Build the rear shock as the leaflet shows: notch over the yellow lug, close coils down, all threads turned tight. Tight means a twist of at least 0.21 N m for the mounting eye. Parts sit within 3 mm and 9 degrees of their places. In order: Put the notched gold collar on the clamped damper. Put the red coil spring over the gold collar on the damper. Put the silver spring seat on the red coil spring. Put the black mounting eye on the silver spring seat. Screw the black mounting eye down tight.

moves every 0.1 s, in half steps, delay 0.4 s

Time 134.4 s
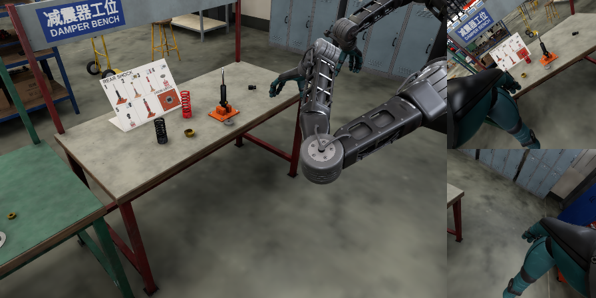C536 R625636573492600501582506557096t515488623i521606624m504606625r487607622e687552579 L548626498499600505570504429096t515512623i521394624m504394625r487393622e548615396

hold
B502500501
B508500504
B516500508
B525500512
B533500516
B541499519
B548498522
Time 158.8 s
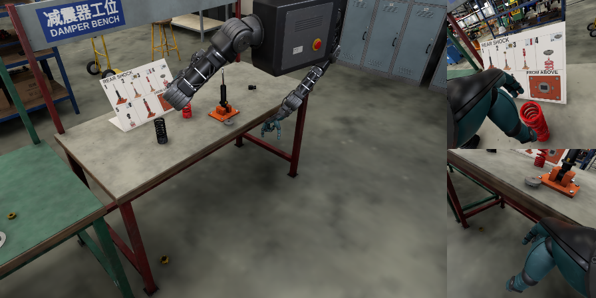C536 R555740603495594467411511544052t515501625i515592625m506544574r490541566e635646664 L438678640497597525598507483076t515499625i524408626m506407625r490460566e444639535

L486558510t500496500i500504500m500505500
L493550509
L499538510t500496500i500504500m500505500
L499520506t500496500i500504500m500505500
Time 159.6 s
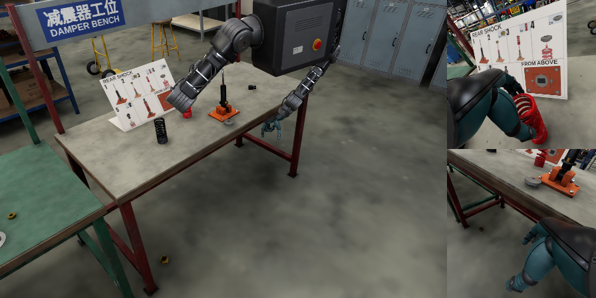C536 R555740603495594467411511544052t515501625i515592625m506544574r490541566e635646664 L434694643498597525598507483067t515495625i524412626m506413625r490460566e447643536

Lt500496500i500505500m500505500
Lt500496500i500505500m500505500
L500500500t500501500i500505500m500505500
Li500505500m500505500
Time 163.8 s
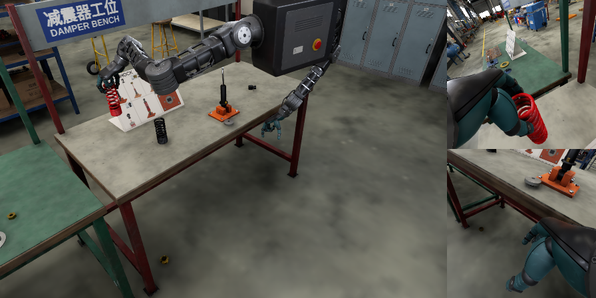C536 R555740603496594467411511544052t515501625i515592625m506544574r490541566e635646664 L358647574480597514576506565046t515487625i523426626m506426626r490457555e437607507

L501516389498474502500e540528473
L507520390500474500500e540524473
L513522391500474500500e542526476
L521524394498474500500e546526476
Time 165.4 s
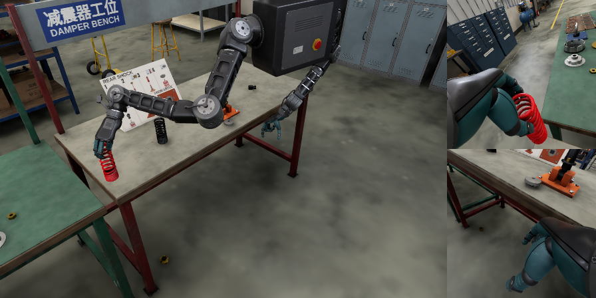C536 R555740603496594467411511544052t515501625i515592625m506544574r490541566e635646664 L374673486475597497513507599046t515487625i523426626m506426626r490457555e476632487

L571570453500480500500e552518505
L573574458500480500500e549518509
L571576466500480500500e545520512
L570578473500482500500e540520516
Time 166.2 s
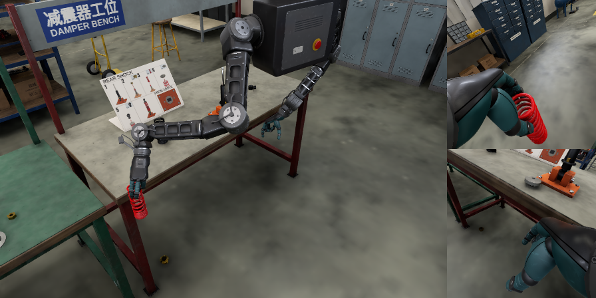C536 R555740603496594467411511544052t515501625i515592625m506544574r490541566e635646664 L403704463477597489483507598046t515487625i523426626m506426626r490457555e499640488

L552570501500486500500e515520524
L538550501500490500500e510516518
L520526501e505508509
L506506501500498500500
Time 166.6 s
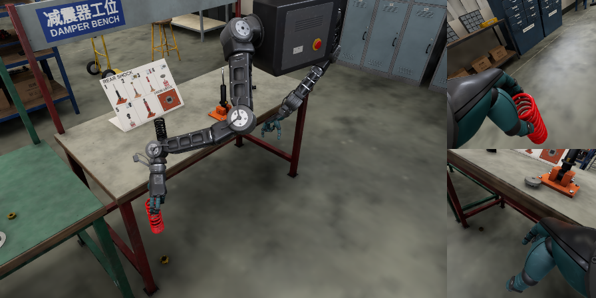C536 R555740603496594467411511544052t515501625i515592625m506544574r490541566e635646664 L418722460479597487470507595046t515487625i523426626m506426626r490457555e506645493

L500496500
hold
hold
hold
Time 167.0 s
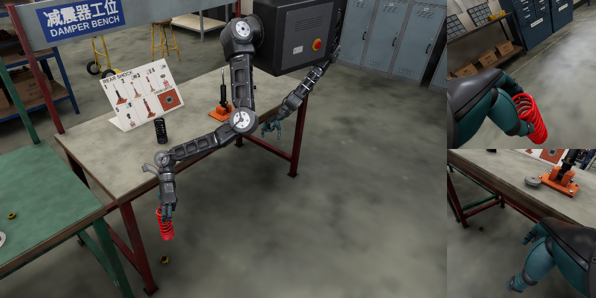C536 R555740603496594467411511544052t515501625i515592625m506544574r490541566e635646664 L425732460480597485464507593046t515487625i523426626m506426626r490457555e509649497

L498496498
hold
L498496498
hold
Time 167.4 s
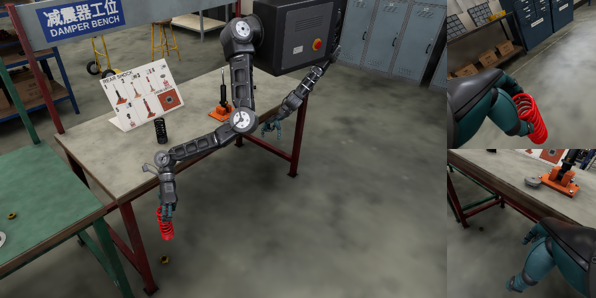C536 R555740603495594467411511544052t515501625i515592625m506544574r490541566e635646664 L426732460480597485464507593046t515487625i523426626m506426626r490457555e509649497

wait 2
R500502500 L500498498
R500508500e500510500 L500504498e502508498
R498516500e500518500 L500512500e502516498
R498522498e500524500 L500520500e502524498
R498528498e500528500 L498524500e502528498
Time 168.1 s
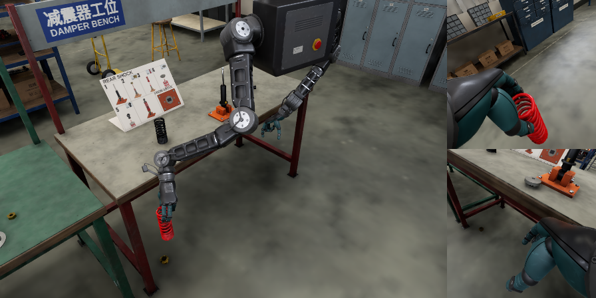C536 R555740603495594467411511544052t515501625i515592625m506544574r490541566e635646664 L425732460480597485464507593046t515487625i523426626m506426626r490457555e509649497

R500534498e500536500 L498532500e502534498
R500540500e500540500 L498536500e502540498
R500546500e500544500 L500542500e500544500
R498552500e498546498 L500548500e500546502
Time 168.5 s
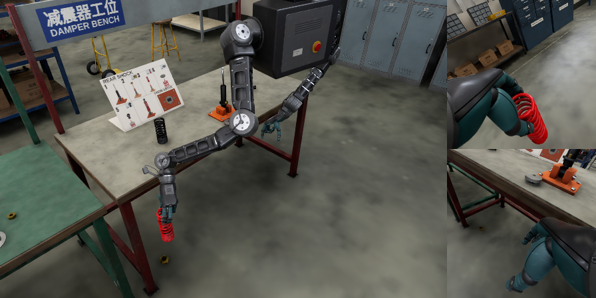C536 R555743603495594467411511544052t515501625i515592625m506544574r490541566e635649663 L426735460480597485464507593046t515487625i523426626m506426626r490457555e509652497

R498554500e499548496 L500550500e497546504
R498548500e500544498 L498544498e500542500
R500544498e500542500 L500540498e500542500
R500542498e500542500 L500538498e502540500
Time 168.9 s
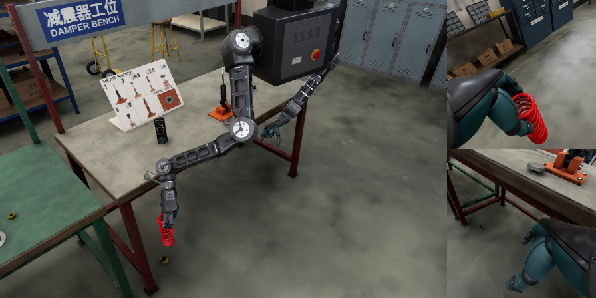C536 R555752603495594467411511544052t515501625i515592625m506544574r490541566e635658663 L425744460480597485464507593046t515487625i523426626m506426626r490457555e508660497

R498538498e500540500 L500536500e502540498
R498538500e500540500 L498536500e502540498
R498542500e500542500 L498538500e500540500
R500542500e500542500 L498538500e500540498
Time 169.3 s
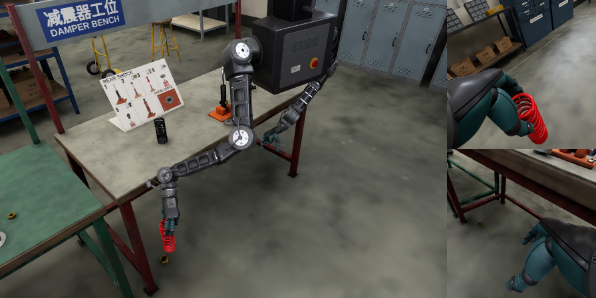C536 R555763603495594467411511544052t515501625i515592625m506544574r490541566e635667663 L425754460480597485464507593046t515487625i523426626m506426626r490457555e508670498

R500540498e500542500 L500536500e502540498
R500542498e500542500 L500538498e502542498
R498542498e500542500 L500538498t502465491e502542498
R498544500e500544500 L498540500e500542500
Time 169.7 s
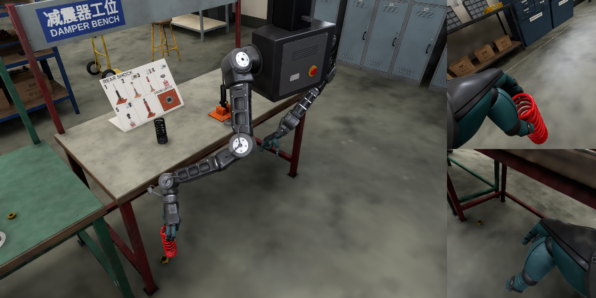C536 R555771603496594467411511544052t515501625i515592625m506544574r490541566e635676663 L425763460480597485464507593046t515487625i523426626m506426626r490457555e508679498

R498542500e500542500 L498538500e502542500
R500540500e500542500 L500538500e502542498
R500540498e500542500 L500536500e502540498
R500540500e500542500 L500536498e502540498
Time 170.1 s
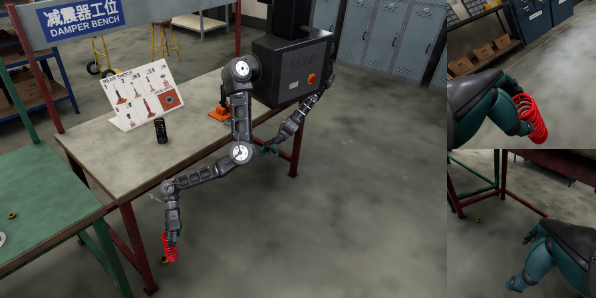C536 R555780603496594467411511544052t515501625i515592625m506544574r490541566e635685663 L426772460480597485464507593046t515487625i523426626m506426626r490457555e508688497

R498544500e500542500 L498540498e500542500
R498544500e500542500 L498540500e500542500
R498540498e500542500 L498538500e502540498
R498538498e500542500 L500536500e502540498
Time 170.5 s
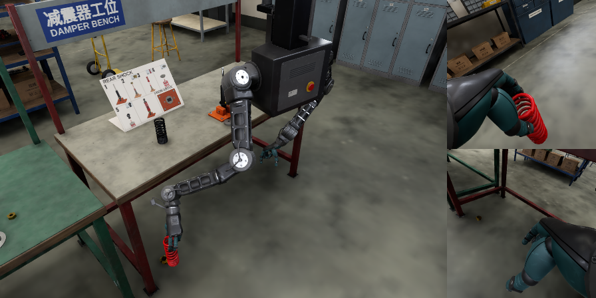C536 R555789603496594467411511544052t515501625i515592625m506544574r490541566e635694663 L426781460480597485464507593046t514487625i523426626m506426626r490457555e508697497

R500542500e500542500 L500540498e502542500
R500542500e500542500 L500538500e502542500
R500544500e500542500 L500540500e500542500
R498542500e500542500 L498538500e500540498
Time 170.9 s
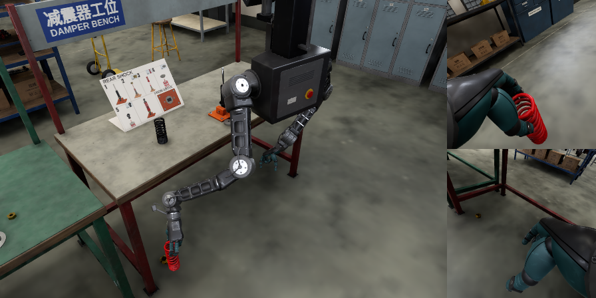C536 R555798603495594467411511544052t515501625i515592625m506544574r490541566e635703663 L425790460480597485464507593046t514487625i523426626m506426626r490457555e508706498

R498542498e500542500 L498538498e500540498
R498542498e500542500 L498538498e502540498
R500542498e500542500 L500538500e502542500
R500540500e500542500 L500538500e502542500
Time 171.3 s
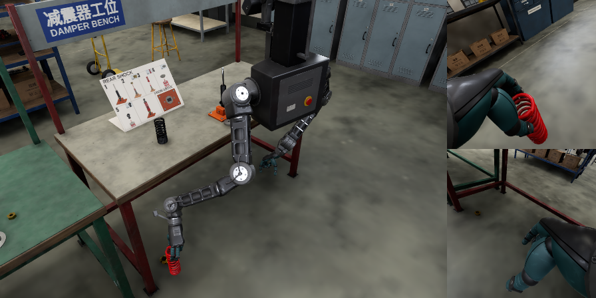C536 R555807603495594467411511544052t515501625i515592625m506544574r490541566e635712663 L426799460480597485464507593046t514487625i523426626m506426626r490457555e508715498

R500540500e500540500 L498536500e502540498
R498540500e500542500 L498538500e500540498
R498542498e500542500 L498538500e502540498
R498542498e500542500 L500538498e502542498
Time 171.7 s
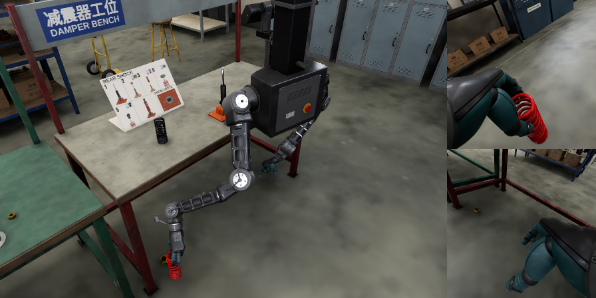C536 R555816603495594467411511544052t515501625i515592625m506544574r490541566e635721663 L426808460480597485464507593046t514487625i523426626m506426626r490457555e508724498

R498542500e500542500 L500538498e502542498
R498542500e500542500 L500540500e502542500
R500542500e500542500 L498538500e502542500
R500538498e502540502 L498534500e502540498
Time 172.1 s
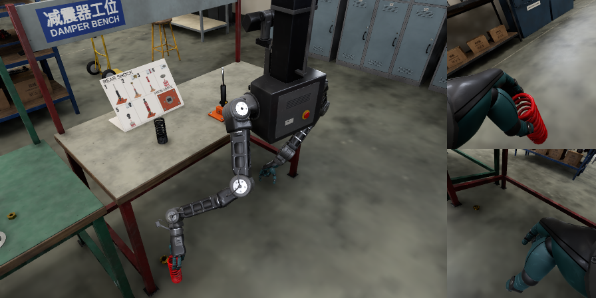C536 R555825603495594467411511544052t515501625i515592625m506544574r490541566e635730663 L425817460480597485464507593046t514487625i523426626m506426626r490457555e508732497

R498532498e501538504 L500528498e505538495
R498524500e501530504 L500522498e507530495
R500518500e502520502 L500514498e502520498
R500512500e500510500 L498506500e500510500
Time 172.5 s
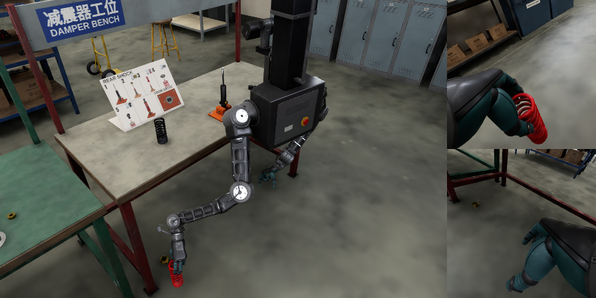C536 R555834603495594467411511544052t515501625i515592625m506544574r490541566e635739663 L425826460480597485464507593046t514487625i523426626m506426626r490457555e508742498

Le498504500
hold
L498498500t504465491
hold
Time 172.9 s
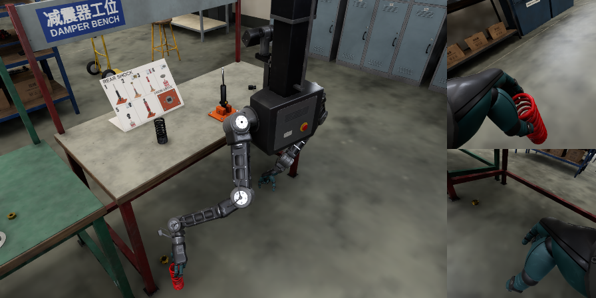C536 R555839603495594467411511544052t515501625i515592625m506544574r490541566e635745664 L426831460480597485464507593046t514487625i523426626m506426626r490457555e509748497

hold
R498502500
R498510500e500510500 L498508500e502510498
R498524500e500526500 L498522500e502524498
